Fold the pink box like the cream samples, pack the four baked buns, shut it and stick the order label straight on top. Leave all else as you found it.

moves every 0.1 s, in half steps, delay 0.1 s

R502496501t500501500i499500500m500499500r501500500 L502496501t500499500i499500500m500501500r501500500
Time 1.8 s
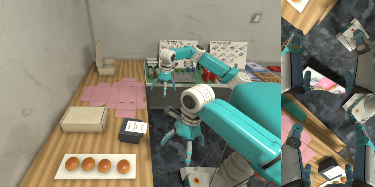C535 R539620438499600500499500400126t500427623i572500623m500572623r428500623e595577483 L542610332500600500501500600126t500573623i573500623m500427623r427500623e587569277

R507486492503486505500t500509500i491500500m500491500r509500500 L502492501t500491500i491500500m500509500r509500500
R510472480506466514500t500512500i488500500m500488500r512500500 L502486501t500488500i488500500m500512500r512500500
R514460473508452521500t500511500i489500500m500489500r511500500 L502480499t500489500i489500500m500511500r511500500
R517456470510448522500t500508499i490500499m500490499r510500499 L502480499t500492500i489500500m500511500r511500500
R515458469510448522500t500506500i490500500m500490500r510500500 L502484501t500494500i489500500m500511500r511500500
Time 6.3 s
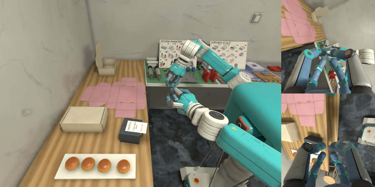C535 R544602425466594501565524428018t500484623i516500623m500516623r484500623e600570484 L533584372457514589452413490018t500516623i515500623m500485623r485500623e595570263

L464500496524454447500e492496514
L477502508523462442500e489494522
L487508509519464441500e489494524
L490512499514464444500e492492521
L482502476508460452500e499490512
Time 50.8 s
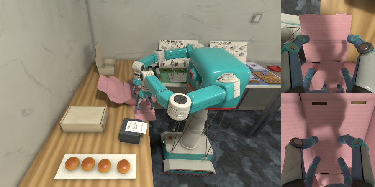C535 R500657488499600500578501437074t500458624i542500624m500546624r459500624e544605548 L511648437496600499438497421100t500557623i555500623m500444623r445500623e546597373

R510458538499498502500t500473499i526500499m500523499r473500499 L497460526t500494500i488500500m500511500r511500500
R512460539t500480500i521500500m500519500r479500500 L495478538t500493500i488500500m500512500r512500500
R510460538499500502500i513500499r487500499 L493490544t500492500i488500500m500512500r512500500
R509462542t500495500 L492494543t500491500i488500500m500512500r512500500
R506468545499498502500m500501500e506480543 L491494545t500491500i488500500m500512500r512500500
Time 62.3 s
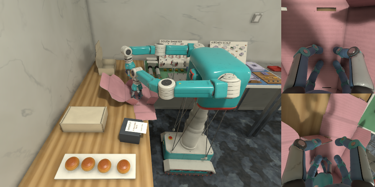C535 R488640513521598503591482462044t500471623i529500623m500529623r471500623e543593542 L498666477499600500438500421035t500524623i524500623m500475623r475500623e540607419

R504530495502512501500 L512524501498500508500
R505560489504522501500 L512522501497500516500i510500503
R505566491504518499500 L512520501497500518500r499500501
R501554496502510501500 L512520501497500518500r501500500
R500548500 L510520501499500512500
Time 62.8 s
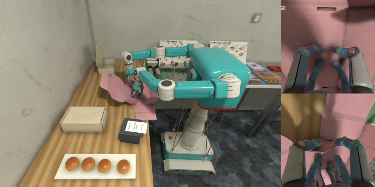C535 R489653512521598503585483451044t500471623i529500623m500529623r471500623e543600542 L498665477487599498439490421035t500525623i524500622m500476623r474500624e540606415

R499544502t500503500i496500500m500496500r504500500 Lr502500499
R500526500t500504500m500495500r505500500 L508522500i510500504m500490504r501500499
Rt500504500i495500500 Li511500504
Rt500504500i495500500m500495500r505500500
Rt500504500i496500500m500495500r505500500
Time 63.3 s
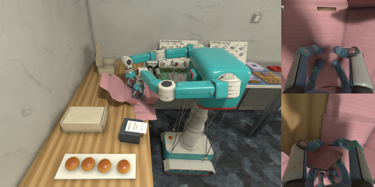C535 R489659512520598502585483451035t500475623i524500623m500524623r476500623e543604542 L498665477485599498439489421034t500525623i524500623m500477623r476500623e540606414

Rt500504500i495500500m500495500r505500500
Rt500504500i495500500m500495500r505500500 Lm500489504
Rt500504500i495500500m500495500r505500500 Lm500488504
Rt500504500i495500500m500495500r505500500 Li512500504
Rt500504500i495500500m500495500r505500500
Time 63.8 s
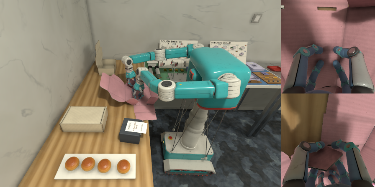C535 R489659512520598502585483451022t500482623i518500623m500517623r483500623e543604542 L498665477485599498439489421034t500525623i524500623m500477623r475500623e540606414

Rt500504500i495500500m500495500r505500500
Rt500504500i495500500m500495500r505500500 Lm500487504
Rt500504500i495500500m500494500r505500500
Rt500504501i495500500m500494500r506500500
Rt500504501i495500500m500494500r506500500 Li513500505m500486504
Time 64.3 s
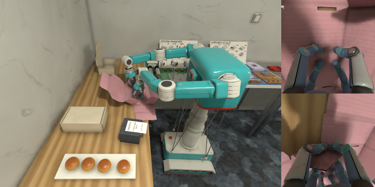C535 R489659512520598502585483450009t500488623i511500624m500510624r490500624e543604542 L498665477485599498439489421034t500525623i524500623m500477623r475500623e540606414

Rt500505500r506500500
Rt500505497i492500495m500491495r508500495
Rt500515490i477500484m500477483r522500484
Rt500523482i467500471m500466470r532500470 Lm500485503
Rt500525480i466500468m500465467r534500467 Li514500504
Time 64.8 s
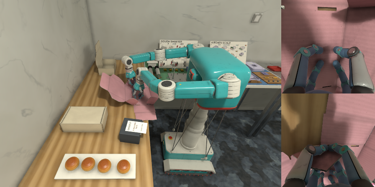C535 R489659512520598502585483451002t500491622i508500622m500507623r493500623e543604542 L498665477485599498439489421035t500525623i524500623m500477623r475500623e540606414

R502498501502502501500t500523482i467500470m500466468r534500468
R511504499504512499500
R521510498506522502500i468500471 Li515500505
R525516499503522511500t500522483e502520563 Lm500485504
R525520499500520521500
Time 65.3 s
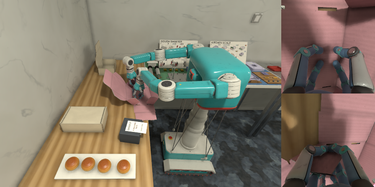C535 R492660511516599502579488440001t500493621i508500622m500507623r493500622e544606550 L499665477485599498439489421035t500525623i523500623m500476623r475500623e540606414

R525526499499516533500
R525528501497514539500 L506518500t500504500i520500504m500481503r496500500
R520532502496510534500 L510494501t500506500i524500503m500478502r494500500
R516534503497508524500t500520485 L515464498t500503500i523500503m500479503r497500500
R512536503499504512500 L516438488t500504500i521500500m500483500r496500500
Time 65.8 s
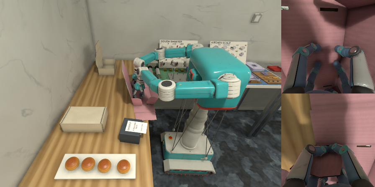C535 R495664510483599498572511432000t500493620i507500622m500507623r493500622e548612568 L500662477485599498439489421057t500529623i540500626m500459626r471500623e539605413

R506538502 L517420476i498500498m500504499r497500500
R503532503 L521416458501502498500i489500498m500511498
Rt500521484r533500469 L521420450i486500498m500513498e498456443
L512450466e501470461
L503482488e499488489
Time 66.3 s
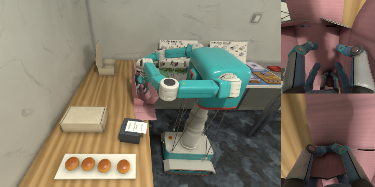C535 R496665510481598498571513431000t500493620i507500622m500507623r493500622e549613570 L506643468485599499439490422052t500532623i534500624m500467624r469500623e539595401

L498500499499500498500
Lm500501500
hold
L499500496t500498500i498500500m500501500r501500500
L501500461t500499500m500502500
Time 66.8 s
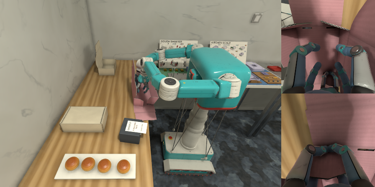C535 R496665510481598497572512431000t500493620i507500622m500507623r493500622e549613570 L506643467486599498438490422050t500531623i532500623m500468623r469500623e538595401

L502502421
L501502402r501500500
L503506405
L502516423
L498530443
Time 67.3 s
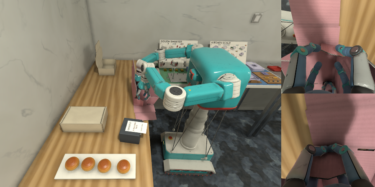C535 R496665510481598498572512431000t500493620i507500622m500507623r493500622e549613570 L507645445486599498438490422047t500530623i530500623m500470623r470500623e543597380

L493550467
L489564486
L488570497
L489568503
L489544524e492516527
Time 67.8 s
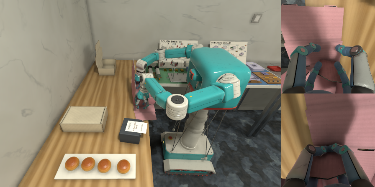C535 R496665510481598497572512431000t500493620i507500622m500507623r493500622e549613570 L505661440487599498438490422047t500530623i530500623m500470623r470500623e545605377

L492514548e485504544
L491498560
L493500567
L492498564r497500500
L494498550
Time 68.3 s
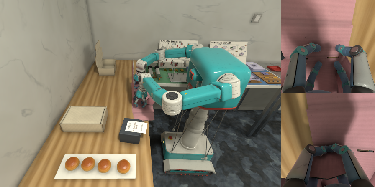C535 R496665510481598498571512431000t500493620i507500622m500507623r493500622e549613570 L503663455486599498438490422047t500530623i530500623m500470623r471500623e541606390

L499498498r497500500
L506496443t500503500i504500500m500496500r494500500
L510490422t500509500i509500500m500491500r487500500
L512478431r487500500
L514456452r488500500
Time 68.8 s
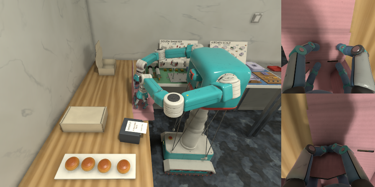C535 R496665510481598498571512431000t500493620i507500622m500507623r493500622e549613570 L505661444486599498438490422060t500537624i536500624m500464623r461500623e544605380

L516434473499500502500r498500500
L513428485499500510500r503500500
L509434490496500520500
L502444492495500532500
L497454497495500540500e506468485
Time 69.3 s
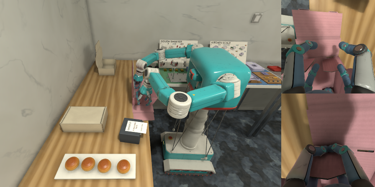C535 R496665510481598498571512431000t500493620i507500622m500507623r493500622e549613570 L508644439472596496441479422065t500539623i539500623m500461623r460500623e546596373

L487466496495500538500
L478476498497500530500
L466488496499500518500
L466496494
L507500490501500498500
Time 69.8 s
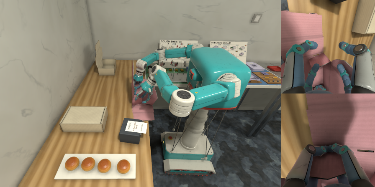C535 R496665510481598498571512431000t500493620i507500622m500507623r493500622e549613569 L501639438450587494447464423065t500539623i539500623m500461623r461500623e547593371

L559500484500498494500
L587498482500500492500
L591498481500498492500
L579512471501492496500
L562530460500486500500
